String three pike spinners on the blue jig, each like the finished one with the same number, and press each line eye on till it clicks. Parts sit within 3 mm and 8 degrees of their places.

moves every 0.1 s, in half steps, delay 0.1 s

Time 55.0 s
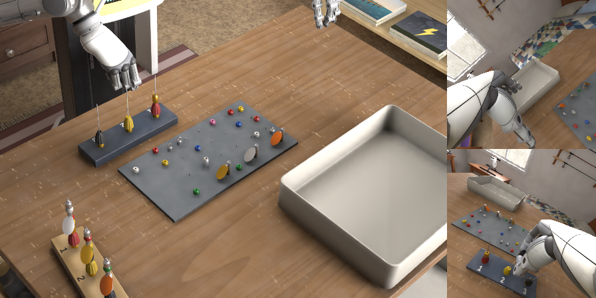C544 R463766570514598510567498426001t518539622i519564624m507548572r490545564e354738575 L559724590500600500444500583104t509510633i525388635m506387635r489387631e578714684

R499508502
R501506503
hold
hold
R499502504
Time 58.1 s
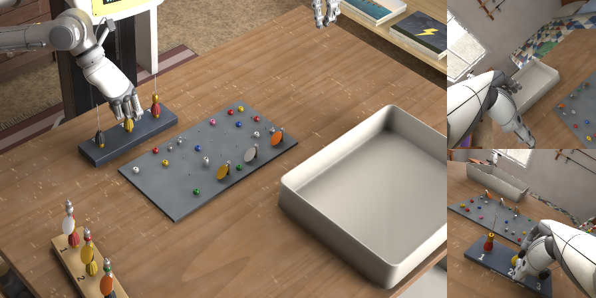C544 R463786570515598510567498426012t517531622i518572623m507547578r490544569e352746576 L559724590500600500444500583104t509510633i525388635m506387635r489387631e578714684

R501462504
R499434502m500500501r500500501
R502416501500502500500
R506412500500504500500
R519426494500508500500
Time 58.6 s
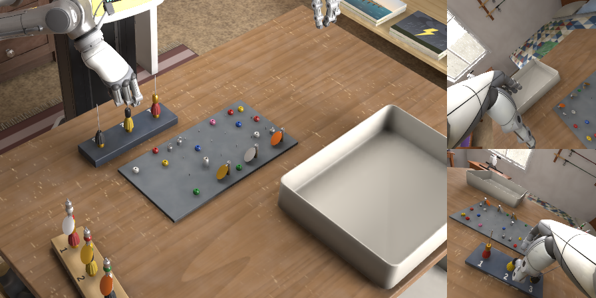C544 R463773570515598510566497425013t516530622i518572623m507547580r490543571e353741575 L559724590500600500444500583104t509510633i525388635m506387635r489387631e578714684

R537452485500514500500
R556482472500524500500
R571510465500532500500
R576530462497536501500
R573540466497540501500
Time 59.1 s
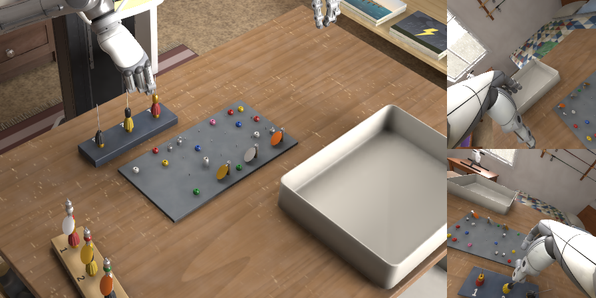C544 R477764562516598508549499413013t516530622i518572623m507547580r490543571e375739567 L559724590500600500444500583104t509510633i525388635m506387635r489387631e578714684

R568546468498540499500
R563550469496540499500
R563556469496540499500
R566562467498540499500
R564568467498536499500
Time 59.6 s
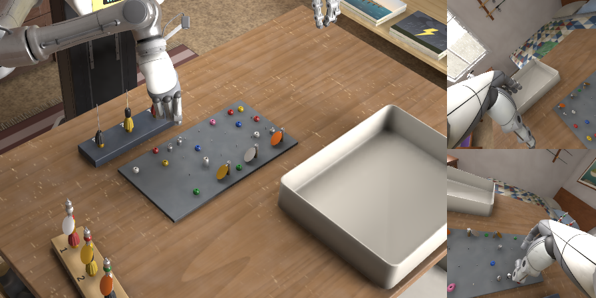C544 R493775554518598502518498402013t516530622i518572623m507547580r490543571e395742563 L559724590500600500444500583104t509510633i525388635m506387635r489387631e578714684

R559570469498532499500
R546562477498522499500
R528552486
R513536494
R503518499498502499500
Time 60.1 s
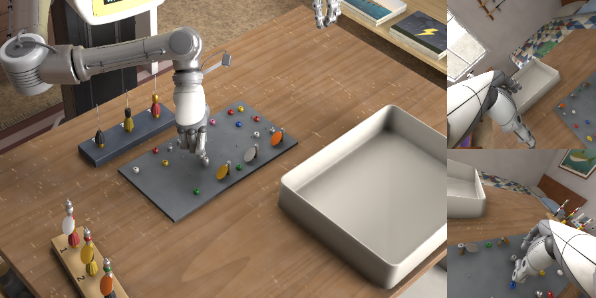C544 R508791546517599498495498400013t516530622i518572623m507547580r490543571e413750564 L559724590500600500444500583104t509510633i525388635m506387635r489387631e578714685

hold
hold
R503510503
R506520502
R506530502
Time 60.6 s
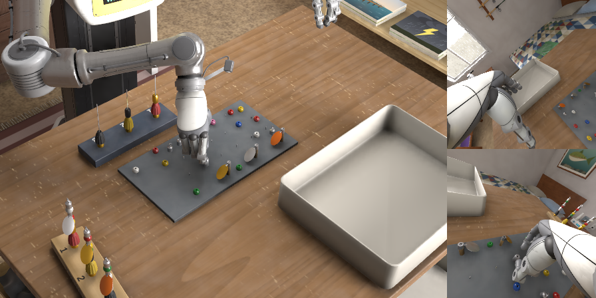C544 R509794546517598497494498400013t516530622i518572623m507547580r490543571e415752564 L559724590500600500444500583104t509510633i525388635m506387635r489387631e578714685

R501534503
R499526502
R497514501
R497506501
hold
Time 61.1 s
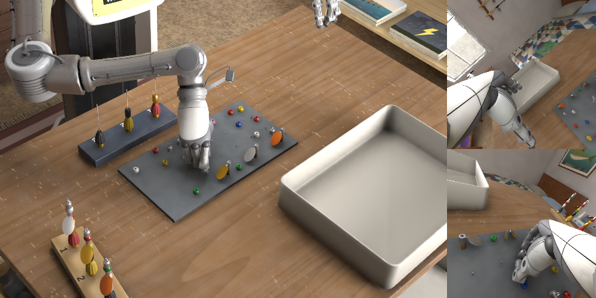C544 R509800546517598497494498400013t516530622i518572623m507547580r490543571e415754564 L559724590500600500444500583104t509510633i525388635m506387635r489387631e578714685

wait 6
Rt500503500i500497500
Rt501504500i501496500
Ri501495500
Rt501504500i501495500
Rt501504500i500496500
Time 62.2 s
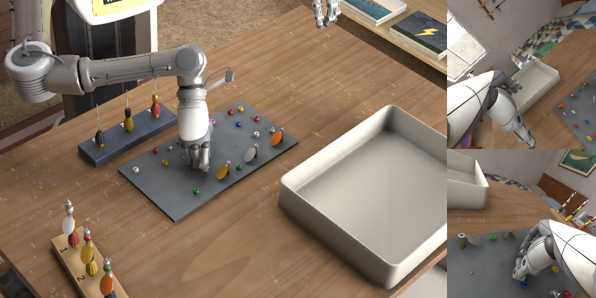C544 R509800546517598497494498400007t517534622i519567623m507547580r490543571e415755564 L559724590500600500444500583104t509510633i525388635m506387635r489387631e578714685

Rt501504500i500495500
Rt501504500i499500500
Rt501504501i500501500
Rt500499500i500498499
Rt500501499i501494498m500500498r500500498
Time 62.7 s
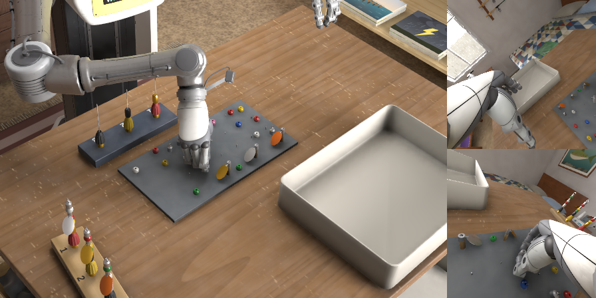C544 R509800546517598497494498400002t518539623i518567624m507547580r490543571e415755564 L559724590500600500444500583104t509510633i525388635m506387635r489387631e578714685

R497496501i501494498m500500497r500500497
R497488501t500502499m500500496r500500497
R492468504500496500500i500497499m500500497r500500497
R481448506500492500500m500500497
R459436509500484500500t500503499r500501498
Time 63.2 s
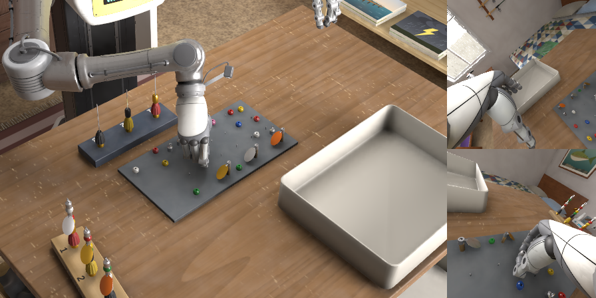C544 R507794546517598497497498400002t518538622i519564624m507547575r490544567e412751564 L559724590500600500444500583104t509510633i525388635m506387635r489387631e578714685

R435430510500476500500m500501498e424468493
R420434513500468500500
R415442513500464500500
R415450513500462500500
R417456514502462501500r499500499
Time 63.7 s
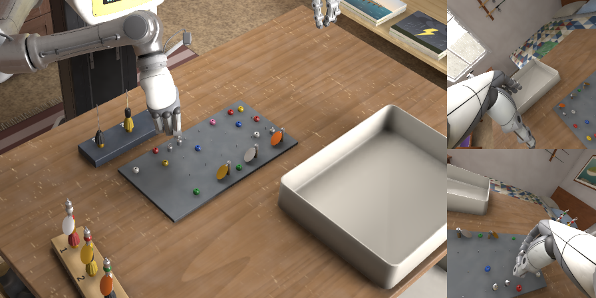C544 R490778549518598501522497403002t518538622i519564624m507548573r490544566e392744563 L559724590500600500444500583104t509510633i525388635m506387635r489387631e578714685

R415458515502462501500t500504499i500496498m500500499
R413460515502462501500r500501498
R408464515502462501500
R404464516502462501500m500500499
R408468517502468501500
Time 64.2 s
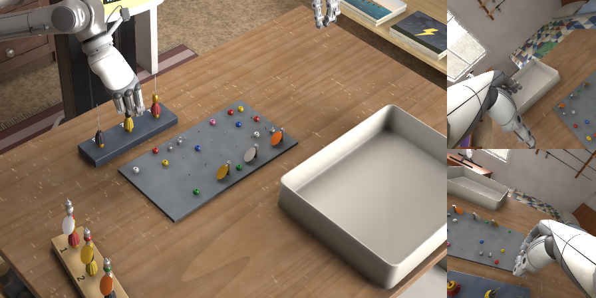C544 R464766554516599507557497418002t518538622i519564623m507548572r489545564e355737575 L559724590500600500444500583104t509510633i525388635m506387635r489387631e578714685

R416476516502476501500
R437490512502486501500
R459506507
R479514506500498500500
hold
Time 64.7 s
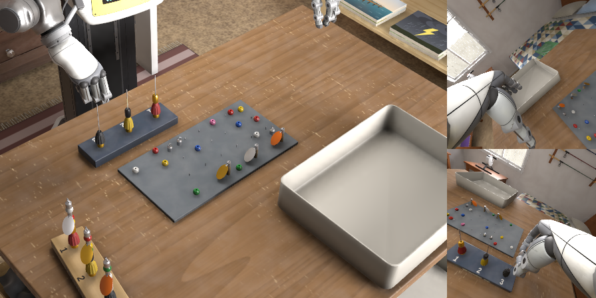C544 R449764556515598509566497425002t518538622i519564623m507548572r489545564e341732585 L559724590500600500444500583104t509510633i525388635m506387635r489387631e578714684

R497504501
R499502502502500501500
hold
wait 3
R501500503
R503500505
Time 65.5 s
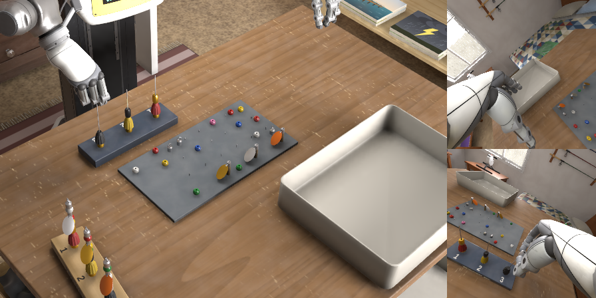C544 R448765556514598510567498426002t518538622i519564623m507548572r489545564e340732586 L559724590500600500444500583104t509510633i525388635m506387635r489387631e578714684

hold
hold
hold
R499500502
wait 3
R501502503
R501504503
R501508503
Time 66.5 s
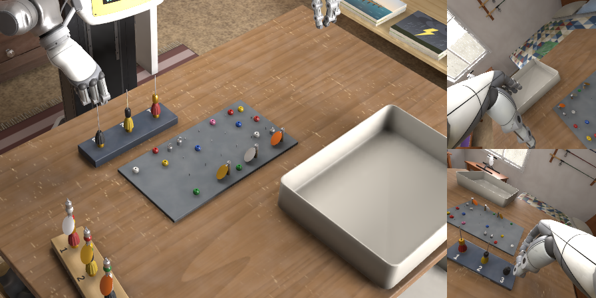C544 R449765556514598510567498426002t518538622i519564623m507548572r489545564e340732586 L559724590500600500444500583104t509510633i525388635m506387635r489387631e578714684

R501508504
R499508504
R499508502
R501506503
R501504503
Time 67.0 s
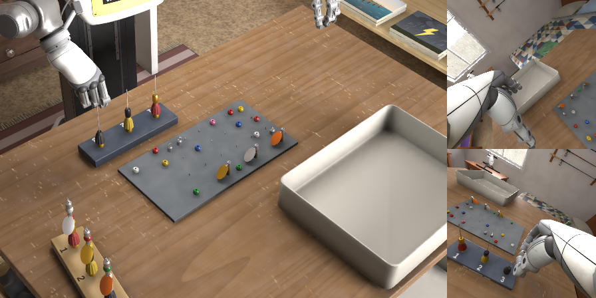C544 R449767556514598510567498426002t518538622i519564623m507548572r489545564e340733586 L559724590500600500444500583104t509510633i525388635m506387635r489387631e578714684

hold
hold
hold
R499516504
R499534504
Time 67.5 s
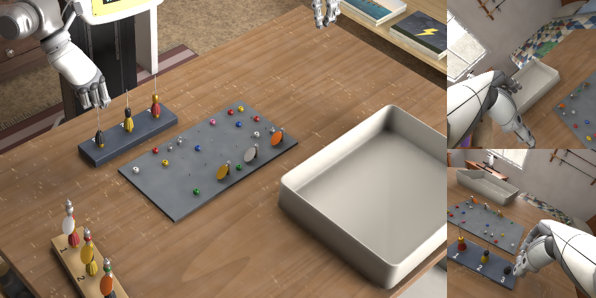C544 R449767556514598510567498426002t518538622i519564623m507548572r489545564e340733586 L559724590500600500444500583104t509510633i525388635m506387635r489387631e578714684

R499554502
R499568502
R499566502
R501554503
R501536504
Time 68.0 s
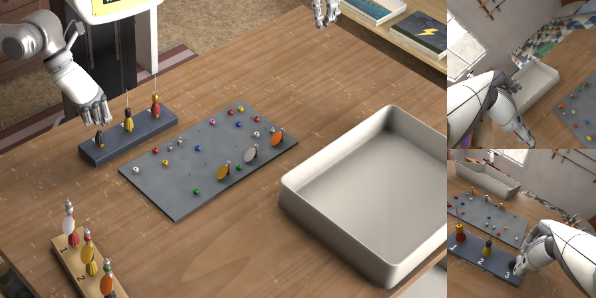C544 R449781556514598510567498426002t518538622i519564623m507548572r489545564e339737586 L559724590500600500444500583104t509510633i525388635m506387635r489387631e578714684

R499522504
hold
hold
hold
hold
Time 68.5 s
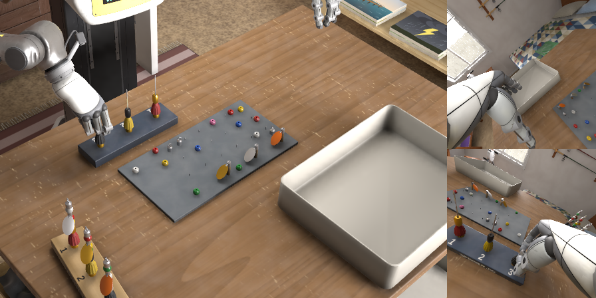C544 R449786556514598510567498426002t518538622i518565624m507548572r489545564e339739586 L559724590500600500444500583104t509510633i525388635m506387635r489387631e578714684

Rt500501500i500498500
Rt500501500i500499500
Rt500499500i500501500
hold
Rt500498499i500501499
Rt500498500i500501500
Rt499495500i499505500
Rt499494501i499505500m500499504r500499503
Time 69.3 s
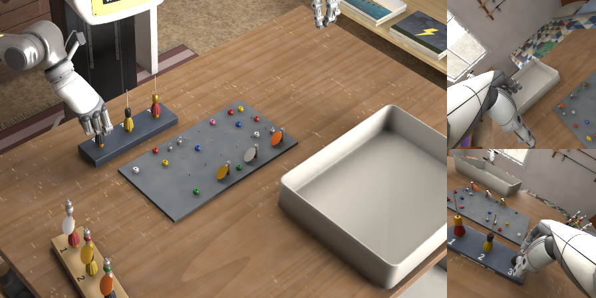C544 R448786556514598510567498425006t517535622i518567624m507548572r489545564e338738586 L559724590500600500444500583104t509510633i525388635m506387635r489387631e578714684

R501502503m500499506r500499505
Rm500500506r500499505
R501496503m500500504r500499504
R501486503m500500503
R499466502r500499502
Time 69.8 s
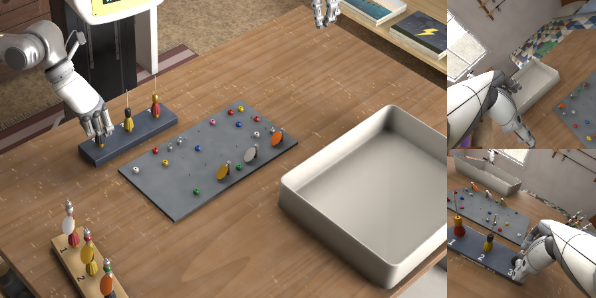C544 R449786556514598510567498426013t516531622i518571624m507547579r489544570e339739586 L559724590500600500444500583104t509510633i525388635m506387635r489387631e578714684

R499440502
R501420503
R505410504
R513422500498498499500
R527446494497494501500
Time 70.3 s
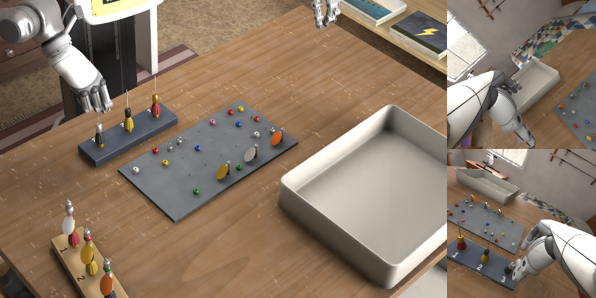C544 R449767556515598510567498426013t516530622i518572624m507547580r490543571e340734586 L559724590500600500444500583104t509510633i525388635m506387635r489387631e578714684

R546480488497490503500
R568514481497488503500
R582542477495486503500
R584560478494484504500
R580572481492482504500
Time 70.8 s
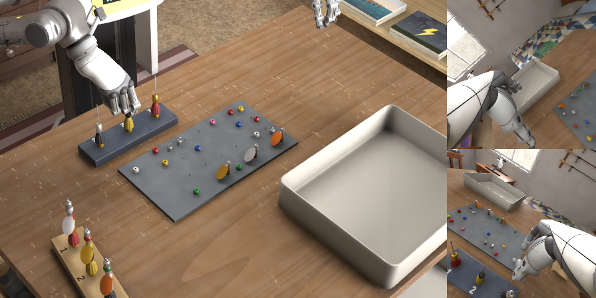C544 R465768551511599508574498433013t516530622i518572624m507547580r490543571e355740575 L559724590500600500444500583104t509510633i525388635m506387635r489387631e578714684

R576580481492482504500
R567582483492484504500
R558580484495488503500
R544568489496492501500
R525552494
